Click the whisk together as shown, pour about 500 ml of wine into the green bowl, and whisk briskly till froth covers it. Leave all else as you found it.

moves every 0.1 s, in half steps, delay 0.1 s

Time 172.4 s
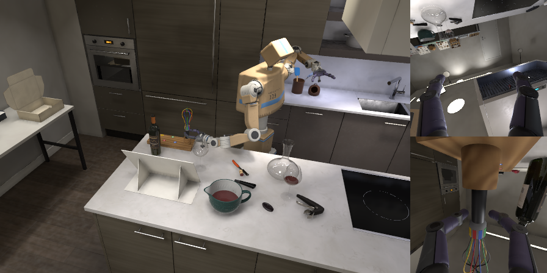C532 R475762688418500557443500418038t500473646i500527646e584752665 L721684752491507401597480490126t500575646i500426647e699670872

hold
hold
Rt500505500i500495500
Ri500495500
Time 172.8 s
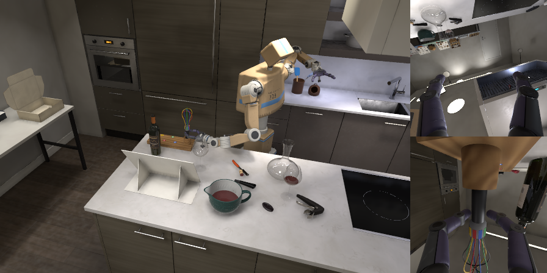C532 R475762688418500557443500418028t500478646i500523646e584752665 L721684752491507401597480490126t500575646i500426647e699670872

Rt500505500i500495500
Rt500506498i500491497
Rt500519492i500472487
Rt500530483i500457473
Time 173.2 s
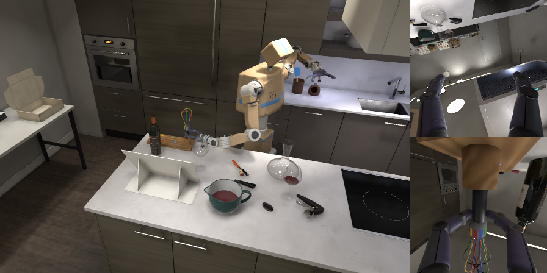C532 R475762688418500557443500418022t500481646i500520647e584752665 L721684752491507401597480490126t500575646i500426647e699670872

Rt500533481i500454469
Rt500533481i500454469
R498492500
R498480500
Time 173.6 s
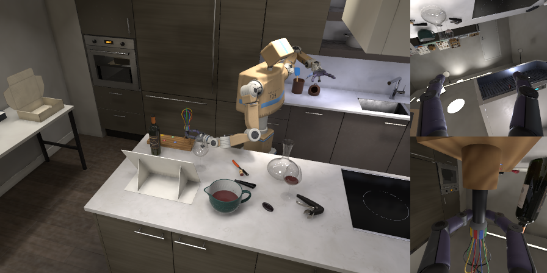C532 R475762688418500557443501418019t500483645i500519646e584752665 L721684752491507401597480490126t500575646i500426647e699670872

R500466502
R500454500
R505444497e509492486
R512440491
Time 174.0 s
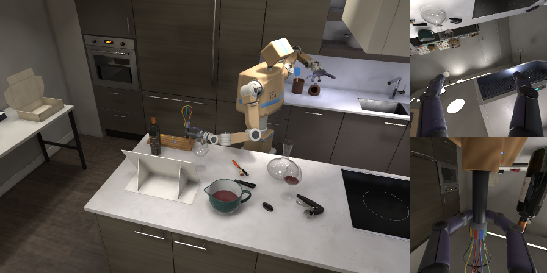C532 R476754688418501557443501418019t500483645i500519646e585751664 L721684752491507401597480490126t500575646i500426647e699670872

R530434478
R544428469
R553426465
R554426461
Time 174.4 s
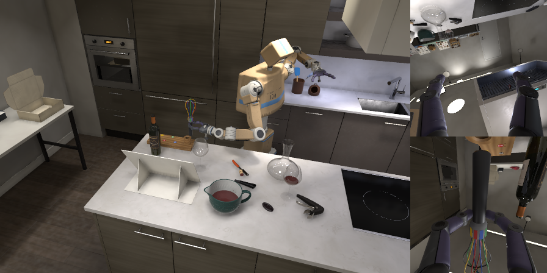C532 R483740682418501557443500418019t500483645i500519646e591748660 L721684752491507401597480490126t500575646i500426647e699670872

R556426462
R554426461
R554426461
R551428465
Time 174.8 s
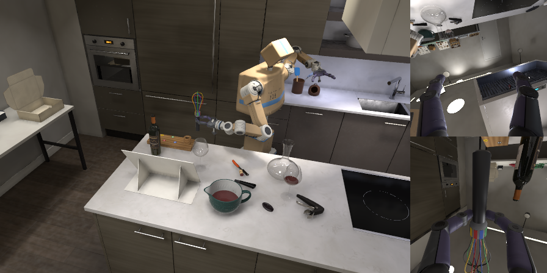C532 R495724674418501557443500418019t500483645i500519646e600741655 L721684752491507401598480490126t500575646i500426647e699670872

R539444472
R522464483
R510480490
R501492496
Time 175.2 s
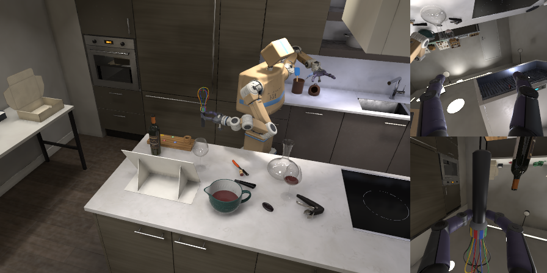C532 R503714668418501557443500418019t500483645i500519646e606735652 L721684752491507401597480490126t500575646i500426647e699670872

R498496500
hold
hold
hold
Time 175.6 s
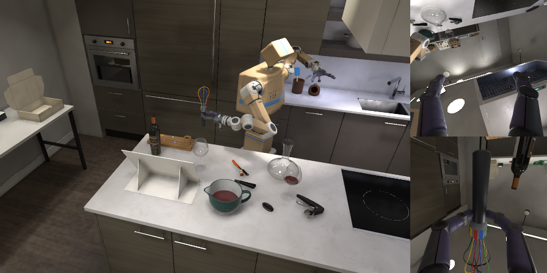C532 R504714668418501557443500418019t500483645i500519646e606735652 L721684752491507401597480490126t500575646i500426647e699670872

R501494488491496504500
R505488470479492510500
R509480445463486516500
R513474425450480519500
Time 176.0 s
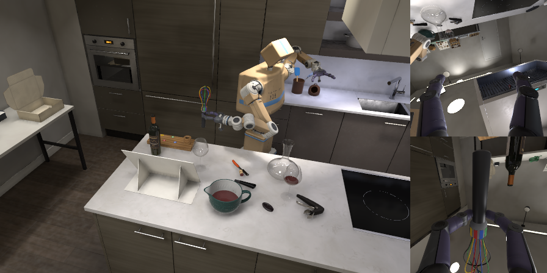C532 R504712663416502554446489416019t500483645i500519646e608733651 L721684752491507401597480490126t500575646i500426647e699670872

R516470413441476523500
R514470411439476523500e533458491
R515470407436476520500
R515474407437476516500
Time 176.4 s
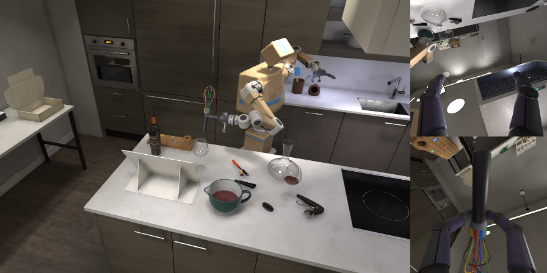C532 R508706644407508537465445424019t500483645i500519646e614725648 L721684752491507401598480490126t500575646i500426647e699670872

R516476405433476513500
R515478407434478511500
R516480405433478507500
R516482405431478505500
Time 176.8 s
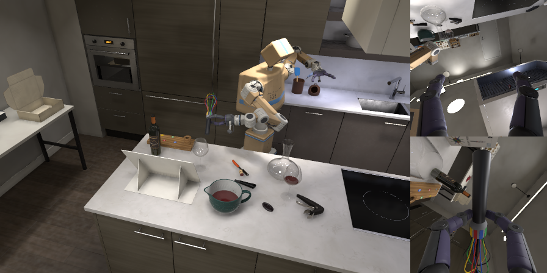C532 R512702623402511516483412456019t500483645i500519646e619716646 L721684752491507401597480490126t500575646i500426647e699670872

R516488403430478500500
R516492403431478495500
R514496403432478493500
R514498403432478491500
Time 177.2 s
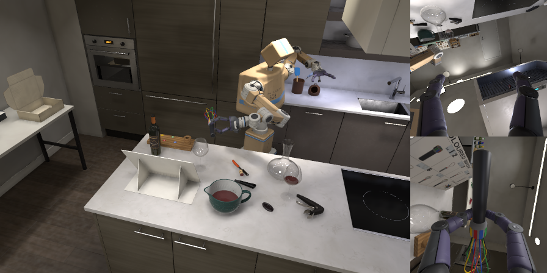C532 R516700601401515494485401503019t500483645i500519646e621708644 L721684752491507401597480490126t500575646i500426647e698670872

R515504407435480487500
R516508403435480481500
R514512403434480477500
R514514403434480475500e487476487
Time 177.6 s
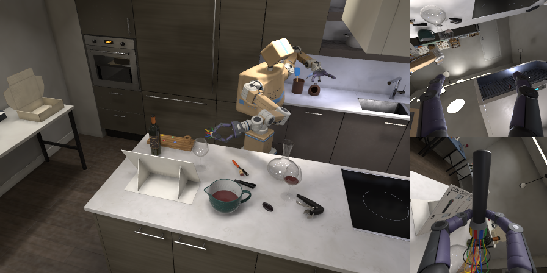C532 R519701579405517472471416547019t500483645i500519646e620702642 L721684752491507401597480490126t500575646i500426647e698670872

R514516405436480473500e483474484
R518518406439480470500e478478481
R518520404439480463500
R520522406443482462500
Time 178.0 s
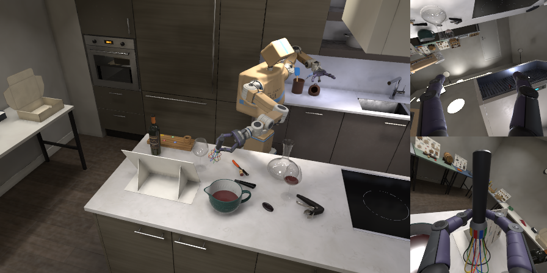C532 R523705557414519452449454573019t500483645i500519646e616696638 L721684752491507401597480490126t500575646i500426647e698670872

R517528416448482466500
R514538431458484470500
R508556455472490479500
R503572480486494491500
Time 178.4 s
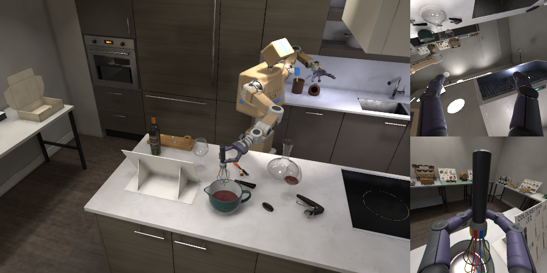C532 R528712539425518436435495575019t500483645i500519646e608695634 L721684752491507401597480490126t500575646i500426647e698670872

R499580496495496497500
R498580502
R497570503500500500500
R497562503
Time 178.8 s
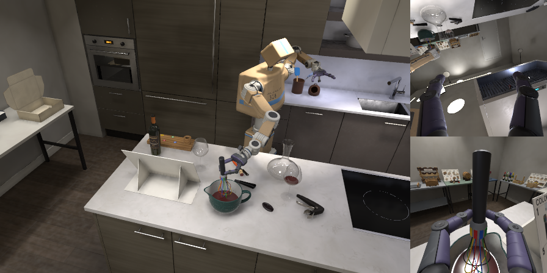C532 R528729537427517434433500574019t500483645i500519646e604705634 L721684752491507401597480490126t500575646i500426647e698670872

R499552504
R499542504
R499526504t500532482i500453468
R499514504
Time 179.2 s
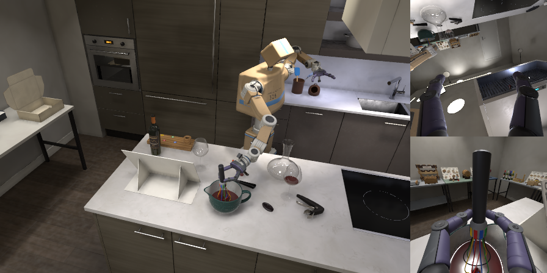C532 R528740537427517434433500574019t500483645i500519646e600712635 L721684752491507401597480490126t500575646i500426647e698670872

R499506504
hold
R500498502
hold
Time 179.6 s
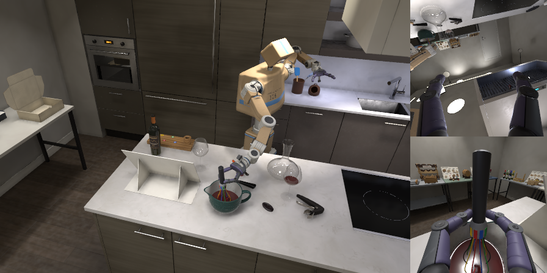C532 R528742537427517434433500574019t500483645i500519646e599714635 L721684752491507401597480490126t500575646i500426647e698670872

hold
hold
hold
hold
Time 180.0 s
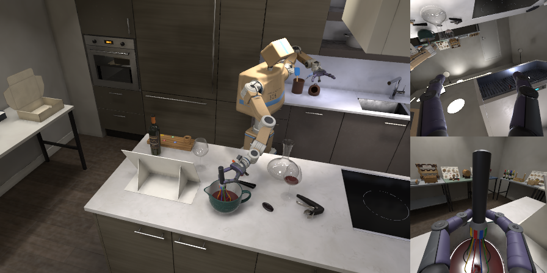C532 R528742537427517434433500574019t500483645i500519646e599714635 L721684752491507401597480490126t500575646i500426647e698670872

R501494504
R503494507
hold
hold
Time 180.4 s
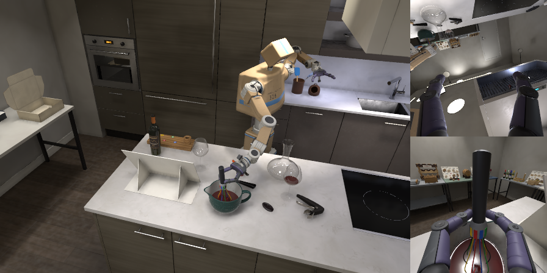C532 R528742538427517434433500574019t500483645i500519646e599714635 L721684752491507401597480490126t500575646i500426647e698670872

hold
R515496532508510500500
R519496552514516503500
R453494510497500505500
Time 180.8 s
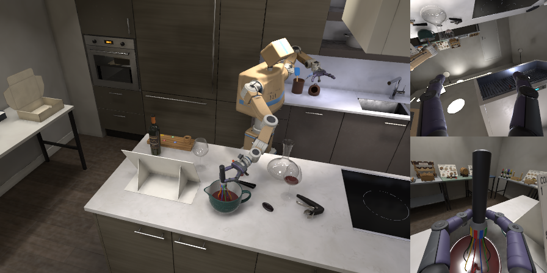C532 R530742541424520438436497577019t500483645i500519646e602713636 L721684752491507401597480490126t500575646i500426647e698670872

R392494453477480503500
R489498424475466492500
R627500437489468483500
R627498529516506493500e607464518
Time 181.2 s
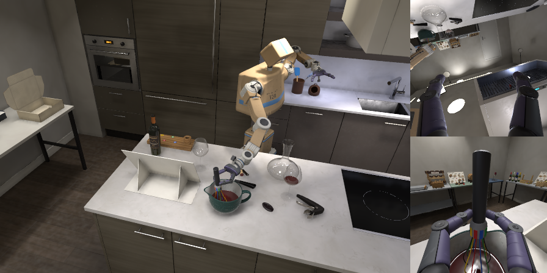C532 R527743531435514426426507567019t500483645i500519646e592717634 L720684752491507401597480490126t500575646i500426647e698670872

R528492628539548511500e607454525
R432494591522536513500
R357498481484494507500
R394500416467468499500
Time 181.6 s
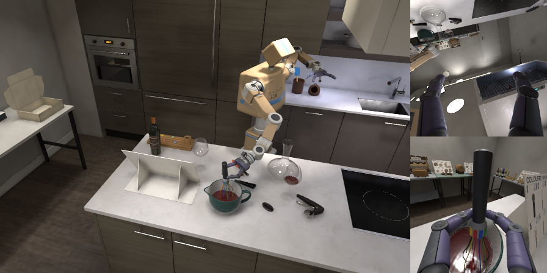C532 R528741545422519440438495579019t500483645i500519646e608711638 L723685753491507401598481490126t500575646i500426647e699670872

R556500406478462487500
R646498464501482488500
R590492574526526502500
R488492631534548512500
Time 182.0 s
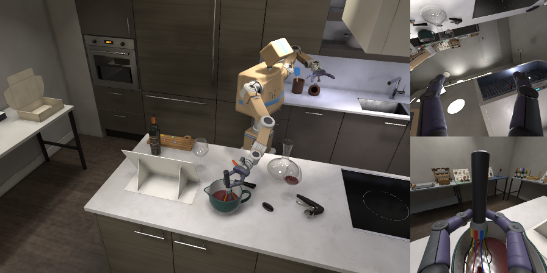C532 R537743533433518428427504568019t500483645i500519646e599714635 L721684752491507401597480490126t500575646i500426647e699670872

R396494552506520510500
R346498448474482504500
R450500406470464495500
R613500417485464484500
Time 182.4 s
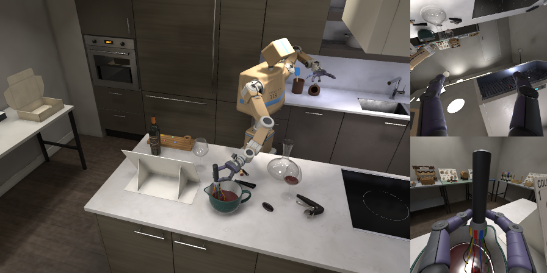C532 R517742538427513433432502574019t500483645i500519646e595716635 L721684753491507401597480490126t500575646i500426647e698669872

R640496506510498492500e595466514
R547490616535542508500
R448496611528542513500
R364496504490502508500
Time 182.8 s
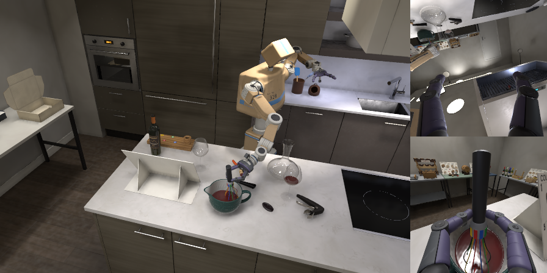C532 R537742544424522439437495578019t500483645i500519646e609711638 L723685752491507401598481490126t500575646i500426647e699670872

R366500424469472501500
R518500404476462490500
R642498444495474487500
R611492552521516499500
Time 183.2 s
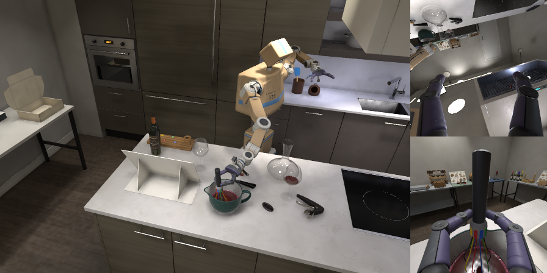C532 R528743530435514425425507566019t500483645i500519646e593716634 L719684752491507401597480490126t500575646i500426647e698670872

R515492633537550510500
R412494572514528511500
R345500462478488505500
R420500410470466495500
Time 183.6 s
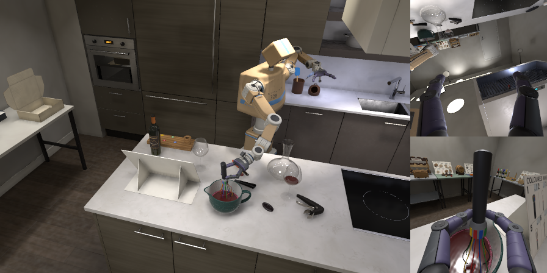C532 R526741544423518439438495578019t500483645i500519646e606713638 L722685753491507401598481490126t500575646i500426647e698670872

R588498410481460485500e485494494
R647496485504488491500e581470513
R565492599532536505500
R467494624532548512500
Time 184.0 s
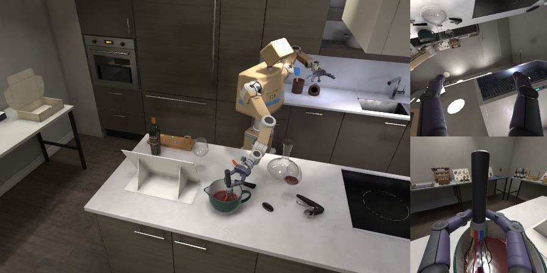C532 R538742534432518429428503569019t500483645i500519646e600714636 L721684752491507401598480490126t500575646i500426647e699670872

R378496531500512510500
R353500435470476503500
R487500407473464492500
R631496430489468485500
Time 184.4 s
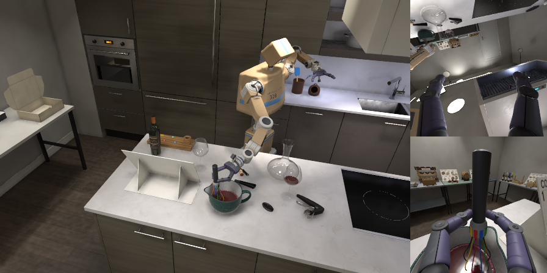C532 R517742537428513431431503572019t500483645i500519646e594716635 L720684752491507401597480490126t500575646i500426647e698670872

R629494528515506495500
R530492628537548509500
R429494595520536511500
R354498483484494507500
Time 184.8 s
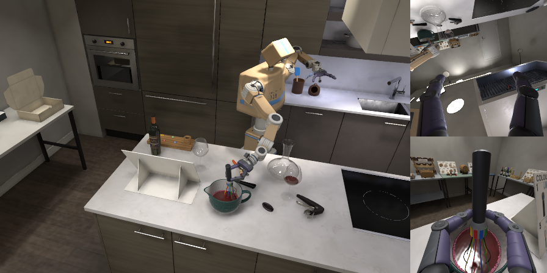C532 R536742546423522441438494578019t500483645i500519646e609712639 L723685752491507401598481490126t500575646i500426647e699670872

R392500416469470499500
R554500408478462489500
R643496465499482487500e566474507
R590492574526526502500e612456522
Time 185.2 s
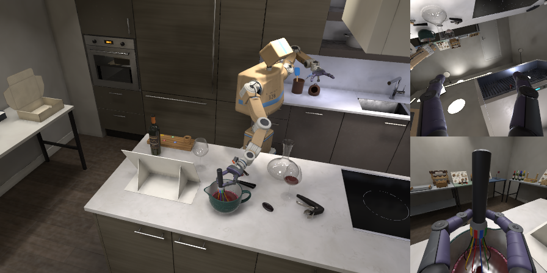C532 R531743530436515424425508565019t500483645i500519646e593717635 L719684752491507401597480490126t500575646i500426647e698670872

R489492629536548512500
R393496547506520510500
R357498451476486505500
R443500446482484500500
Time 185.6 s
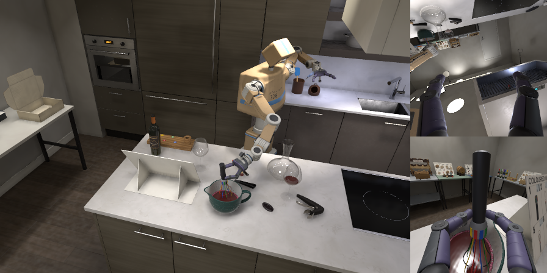C532 R525741543423517438437497577019t500483645i500519646e605712637 L722685753491507401598480490126t500575646i500426647e698670872

R549498485499494496500
R572492506505500497500
hold
R497494505
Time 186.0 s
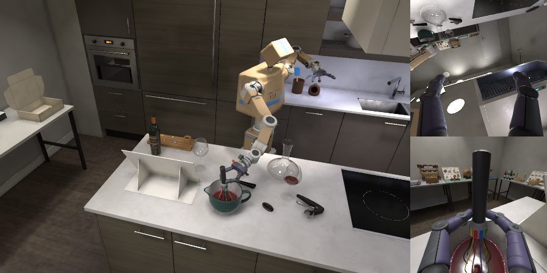C532 R531742538427517434433500574019t500483645i500519646e601714636 L722685752491507401598481490126t500575646i500426647e699670872

hold
R494500507502504500500
R509502531510512500500
R502502544514514501500
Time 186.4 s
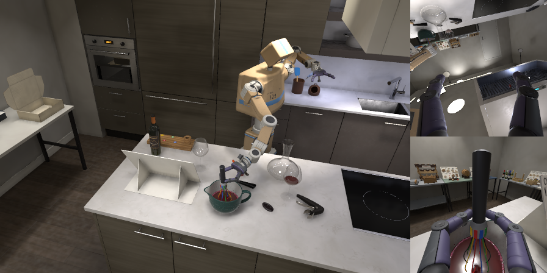C532 R529742539425518436435499576019t500483645i500519646e601714636 L721684752491507401597480490126t500575646i500426647e698670872

R432498503495498503500
R390496450475476502500
R501498422477464493500
R632500442493472484500
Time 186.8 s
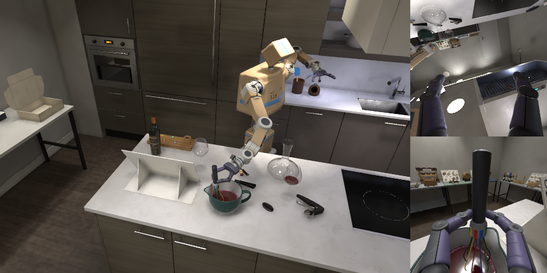C532 R518742536429513431430503572019t500483645i500519646e593717635 L721684753491507401597480490126t500575646i500426647e698670872

R619496538519512496500
R524496629539550511500e605458526
R427498584518532510500
R354498475480490506500
